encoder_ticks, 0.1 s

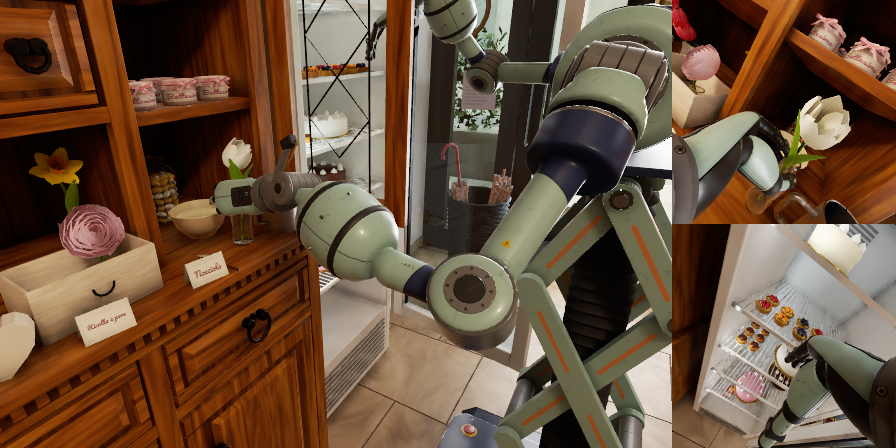R joints 84 23 -35 91 46 -117 37, 605 -177 1283, 0 0 -100, 100 0 0, 96, tips 15 -12 123, 21 106 124, 4 106 125, -13 107 122. L joints 13 49 -5 104 38 -37 90, 643 373 1038, 65 -65 -39, -71 -71 0, 21, tips 15 -28 124, 24 -63 125, 7 -64 125, -10 -42 56. Torso joints 451. Camera 22 911 1296, 54 -75 -38, -82 -57 -3
3009,2312,1651,3089,2567,712,2468,96,15,-12,123,21,106,124,4,106,125,-13,107,122,2197,2603,1987,3234,2476,1632,3078,21,15,-28,124,24,-63,125,7,-64,125,-10,-42,56,451

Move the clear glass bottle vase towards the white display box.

3009,2313,1651,3090,2569,712,2469,96,15,-12,123,21,106,124,4,106,125,-13,107,122,2198,2622,2004,3249,2489,1618,3085,6,16,-44,120,23,-55,123,6,-56,122,-10,-42,56,451
